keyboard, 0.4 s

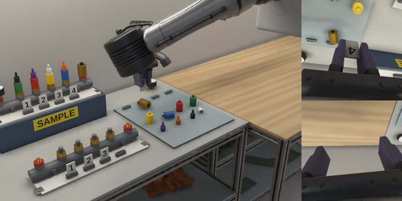R 311 371 1536, 0 100 0, -66 0 -75, 94. L -32 518 1203, 0 100 0, -77 0 -63, 25. Base. Camera 1428, 0 44 90, 100 1 0

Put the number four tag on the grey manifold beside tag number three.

L> a26 f8 s90 x25
